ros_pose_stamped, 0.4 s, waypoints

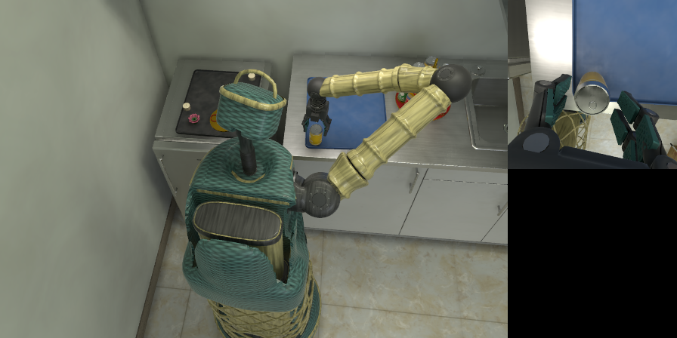R 496 -159 99, -1 0 -100, -10 -99 0, 72. Base. Camera -691 -262 1602, 52 18 -83, 21 -98 -8
pose: {position: {x: 0.4963, y: -0.1587, z: 0.0988}, orientation: {x: 0.999, y: -0.052, z: -0.003, w: 0.000}}
gripper: {position: 0.0716}
base: {forward: 0.0000, left: 0.0000, turn_left: 0.000}

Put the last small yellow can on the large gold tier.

pose: {position: {x: 0.4961, y: -0.1584, z: 0.0867}, orientation: {x: 0.999, y: -0.053, z: -0.001, w: 0.000}}
gripper: {position: 0.0297}
